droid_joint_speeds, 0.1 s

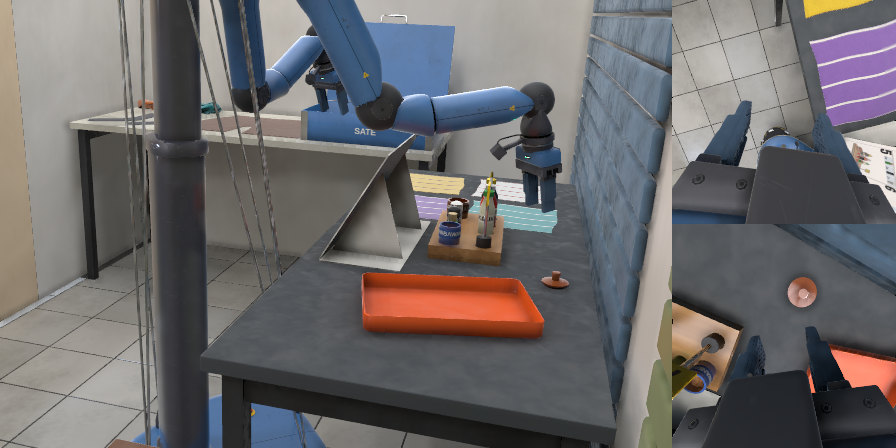R joints 19 21 79 4 -90 -17, 581 -374 182, 19 0 -98, -4 -100 -1, 46. L joints 31 2 121 2 -102 -5, 438 423 275, 31 15 -94, 43 -90 0, 68. Torso joints 841. Base. Camera -419 -1552 568, 39 87 -29, 92 -40 4

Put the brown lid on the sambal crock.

[0.12, 0.38, -0.80, -0.05, 0.34, 0.24, 0.51, 0.01, 0.00, 0.00, 0.00, 0.00, 0.00, 0.27, 0.000, 0.000, 0.000, 0.00]
